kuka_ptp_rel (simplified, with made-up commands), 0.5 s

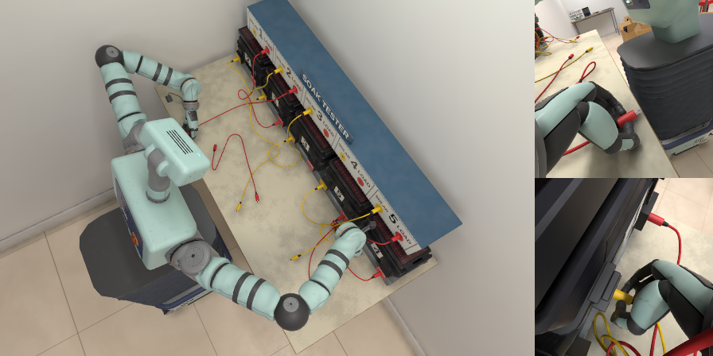R joints 116 87 -105 92 -106 76 -63, 625 -383 51, 40 49 -77, -11 -81 -57, 4, tips 13 27 89, 15 50 92, 6 38 53. L joints 72 113 -80 129 -58 75 91, 285 306 -2, -48 -4 -88, -8 100 0, 5, tips 15 -26 90, 15 -51 92, 5 -36 62. Torso joints 109. Base. Camera 206 -456 1265, 20 32 -93, 87 -49 2

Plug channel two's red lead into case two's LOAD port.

R: PTP_REL {A1 3.76, A2 6.06, A3 0.58, A4 4.83, A5 -0.40, A6 6.71, A7 1.20}
R: GRIP(12.2)
R: SET_thumb({thumb_x 1.4, thumb_y -4.0, thumb_z 1.1})
R: SET_index({index_x -1.8, index_y 8.2, index_z 0.8})
R: SET_middle({middle_x 0.0, middle_y -1.1, middle_z 7.7})
L: PTP_REL {A1 0.51, A2 0.82, A3 0.74, A4 0.49, A5 0.02, A6 0.95, A7 -0.29}
L: GRIP(0.5)
L: SET_thumb({thumb_x 2.5, thumb_y -19.4, thumb_z -11.9})
L: SET_index({index_x 4.1, index_y 17.6, index_z -13.5})
L: SET_middle({middle_x 1.1, middle_y 0.1, middle_z -3.2})
